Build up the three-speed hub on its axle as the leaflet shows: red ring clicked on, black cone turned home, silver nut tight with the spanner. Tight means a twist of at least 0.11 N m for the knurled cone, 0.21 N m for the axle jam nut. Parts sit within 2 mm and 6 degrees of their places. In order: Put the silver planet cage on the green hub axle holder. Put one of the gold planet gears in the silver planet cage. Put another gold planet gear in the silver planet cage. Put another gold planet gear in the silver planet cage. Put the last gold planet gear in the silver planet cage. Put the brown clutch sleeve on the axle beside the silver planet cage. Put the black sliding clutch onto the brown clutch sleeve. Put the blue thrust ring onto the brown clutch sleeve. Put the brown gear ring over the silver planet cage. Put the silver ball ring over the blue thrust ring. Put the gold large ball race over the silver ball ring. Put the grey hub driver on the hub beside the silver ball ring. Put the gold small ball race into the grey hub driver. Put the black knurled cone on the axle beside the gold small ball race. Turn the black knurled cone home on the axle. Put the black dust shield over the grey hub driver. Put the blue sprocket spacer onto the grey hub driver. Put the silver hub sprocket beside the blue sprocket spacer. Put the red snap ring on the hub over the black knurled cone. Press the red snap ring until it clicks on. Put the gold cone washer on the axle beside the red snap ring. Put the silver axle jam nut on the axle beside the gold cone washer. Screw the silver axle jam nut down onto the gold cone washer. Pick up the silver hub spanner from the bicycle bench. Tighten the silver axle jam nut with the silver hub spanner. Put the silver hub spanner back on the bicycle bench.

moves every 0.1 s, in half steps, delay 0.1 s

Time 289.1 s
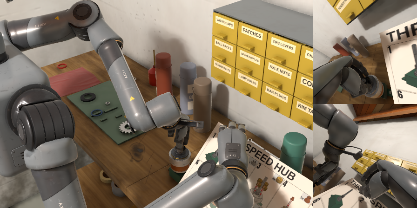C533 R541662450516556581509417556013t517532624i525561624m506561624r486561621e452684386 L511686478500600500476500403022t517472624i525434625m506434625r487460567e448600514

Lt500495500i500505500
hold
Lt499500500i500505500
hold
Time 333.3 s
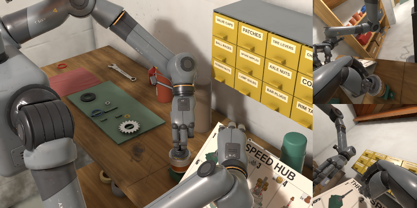C533 R541662450516556581509417555013t517532624i525561624m506561624r486561621e452684386 L510682479500600500501500600019t522470623i525433625m506435623r486457556e442589528

L500484500i500501500r500500506
Lt497501501m500499501r500501506
Li500501499r500501505
Lt499501500
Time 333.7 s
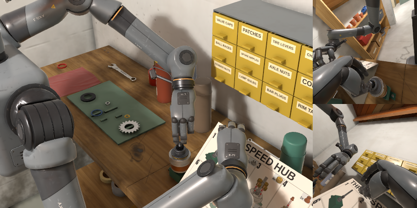C533 R541661450516556581509417556013t517532624i525561624m506561624r486561621e452684386 L510678479500600500501500600020t518471624i525434625m506435624r487458562e441588529

L499504501r500501502
L499520501t499500500e504518507
L500536500e506530508
L500536500
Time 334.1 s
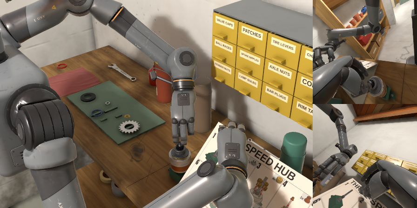C533 R541661450516556581509417555013t517532624i525561624m506561624r486561621e452684386 L510680479500600500501500600021t517472624i525435624m506435625r487460566e442590530

L500528500500492500500
L500514500500454500500
L499504499500414500500
L497500500501396499500
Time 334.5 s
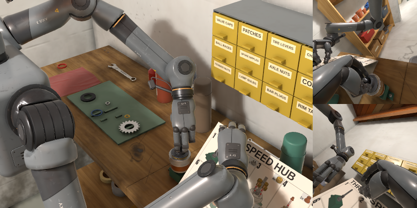C533 R541662450516556581509417555013t517532624i525561624m506561624r486561621e452684386 L511686479500600499486500599020t517472624i525435624m506436624r487460566e441592532

L499500499500392497500m500499501
L501502499499392499500
L501500499500400500500
L499500499501438499500
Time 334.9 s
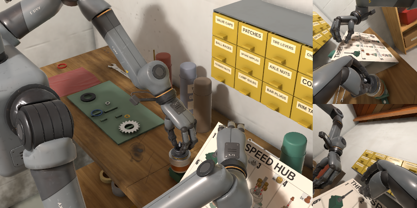C533 R541661450516556581509417556013t517532624i525561624m506561624r486561621e452685386 L510686478500600499420501560021t517472624i525435624m506434625r487460566e436582535

L497498500501478499500
hold
L500500503t500496499i500502500m500501499
Lt500494499i500504500
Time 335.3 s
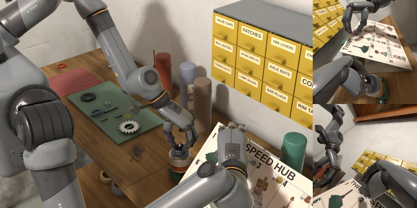C533 R541661450516556581509417555013t517532624i525561624m506561624r486561621e452685386 L510686478500600500406500535021t516472624i525435624m506434625r487460566e436578531

Lt500495500
Lt500501500i500504500
Lt501496499i500502500m500503499
Lt502484495i499507498m500509497r500500498
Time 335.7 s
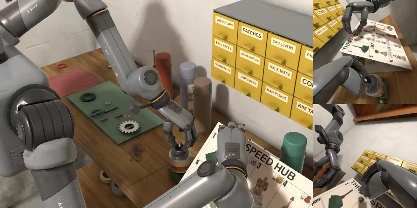C533 R541661450516556581509417555013t517532624i525561624m506561624r486561621e452684386 L510686479500600500406500535018t516470624i525437625m506434625r487460566e436578531

Lt504473489i499512495m500514494r500500497
Lt504470488i499514495m500515494
L500500500500506500500i499515494m500516493r500500497
L500500500500544500500t503475490i499513495m500514494r500500497
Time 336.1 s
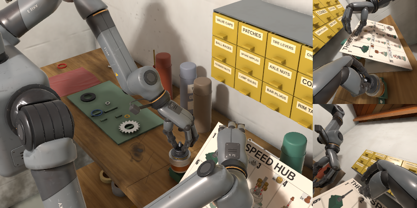C533 R541661450516556581509417556013t517532624i525561624m506561624r486561621e452685386 L510686479501600500407501536016t517468623i525438625m506434625r487460564e436578532

L500500500501586501500t503473489
L499500501500604503500t503470488i499515495m500515494r500500497
L501500501500606503500i499516494m500509496
L500500497501608501500t502472488m500510496r500499497
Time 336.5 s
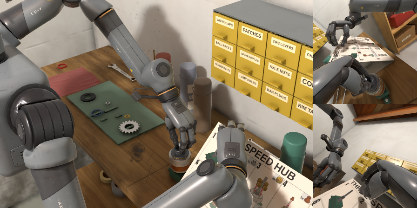C533 R541661451516556581509417556013t517532624i525561624m506561624r486561621e452685386 L510686479501600500445500584011t519466623i525435625m506440623r487460560e437584536

L499500496500602500500i498519493e535566476
L496500496499564501500t497474488r500499498
hold
L493500496501504501500
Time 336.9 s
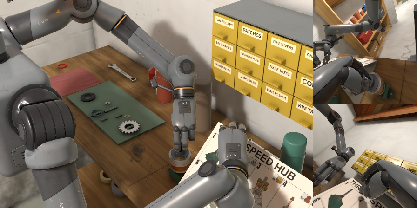C533 R541662450516556581509417556013t517532624i525561624m506561624r486561621e452684386 L511686479500600499500501600009t524464623i525435625m506442622r487459557e442595532

Lt494475489r500499499
Lt495481492i499515495m500506497
Lt498493498i500505499m500502499
Lt500501500i500499500m500499500r500501501
Lt500501500i500498500m500498500
Lt500502500i500497500m500497500
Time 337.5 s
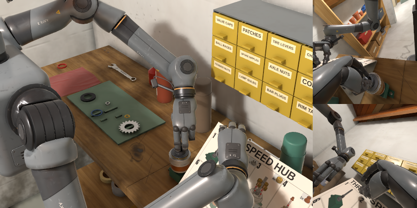C533 R541662450516556581509417556013t517532624i525561624m506561624r486561621e452684386 L511686479500600499500501600010t524465623i525434625m506442623r487458557e443595532

Lt499502500i500497500m500497500
Li500497500m500496501
hold
L497500500t500501499i500501500
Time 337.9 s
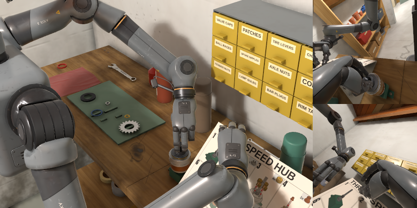C533 R541662450516556581509417555013t517532624i525561624m506561624r486561621e452684386 L510686479500600500501500600017t524468623i525431625m506438623r487459557e443595531

Li500501500
Lt500500499m500501499
Lt500500501
hold
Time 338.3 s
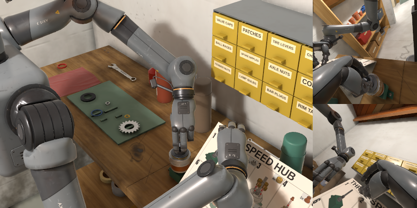C533 R541662450516556581509417556013t517532624i525561624m506561624r486561621e452684386 L510686479500600500501500600018t524469622i525432625m506437623r487459557e443595531

L500496500
L500482500t500499500e494498511
L499462501e490492518
L494448509t498501500i500501500m500499501r500500502
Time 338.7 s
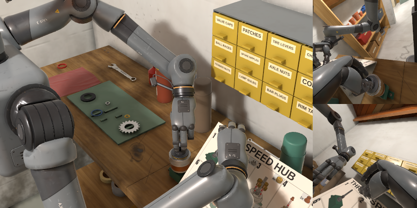C533 R541661450516556581509417555013t517532624i525561624m506561624r486561621e452684386 L510683479500600500501500600017t524468623i525432625m506438622r487459557e442595532

L489442514t496503500i500502499m500498501r500501505
L484444516t495503500m500497501r500501506
L483448517t495503500m500498501r500501506
L487462516i500501500m500498501r500500504
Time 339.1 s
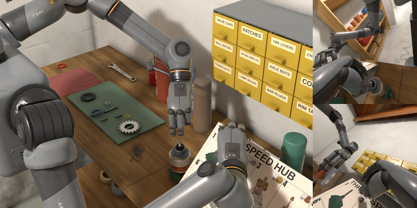C533 R541661450516556581509417555013t517532624i525561624m506561624r486561621e452684386 L508671482500600500501500600019t520471623i525434624m506436623r487460563e438588536

L492476511r500500503
hold
hold
hold
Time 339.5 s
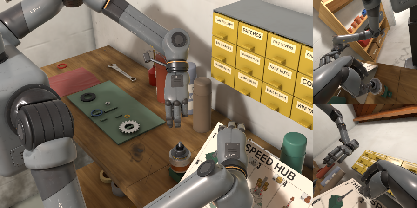C533 R541661450516556581509417556013t517532624i525561624m506561624r486561621e452684386 L506667484500600500501500600021t517472623i525434625m506435624r487460566e436584538

hold
hold
L501498499499500499500
L506498489493496496500
L508498477487492493500
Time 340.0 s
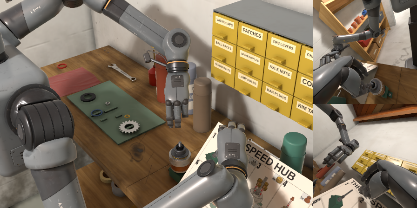C533 R541661450516556581509417556013t517532624i525561624m506561624r486561621e452684386 L507667483501600499500501600021t517472623i525434625m506435624r487460566e436584538

L513496467483488489500e496510516
L520492460477482486500e494512520
L524488456473476485500e492520528
L527480456473472485500e489528534
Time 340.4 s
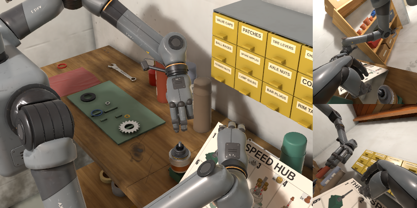C533 R541661450516556581509417555013t517532624i525561624m506561624r486561621e452684386 L511665475510598484490517598021t517472623i525434625m506435624r487460566e435586541

L530476462473466485500e485532538
L531472472472458486500e480534542
L527470484473454490500e477538545
L520472500479452496500e475540545
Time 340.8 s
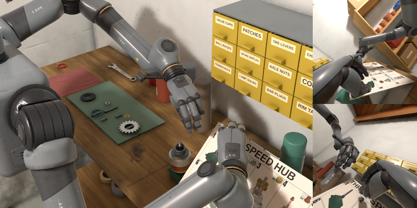C533 R541662450516556581509417555013t517532624i525561624m506561624r486561621e452684386 L518660467525592470466538586021t517472623i525434625m506435624r487460566e432592549

L511478514484450501500
L500486525489450506500e468544544
L487494535494452511500e466544540
L473502541499456518500e463546540
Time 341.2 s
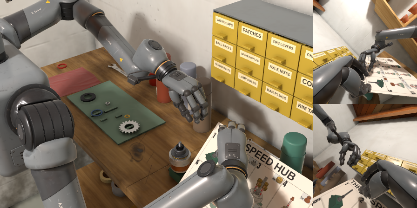C533 R541662450516556581509417556013t517532624i525561624m506561624r486561621e452684386 L520656471534590472436544563021t517472623i525434625m506435624r487460566e426601558

L459510544503462523500e465538533
L446516545509468525500e462534533
L438520543513474527500e466532526
L434518541514480525500e466526523
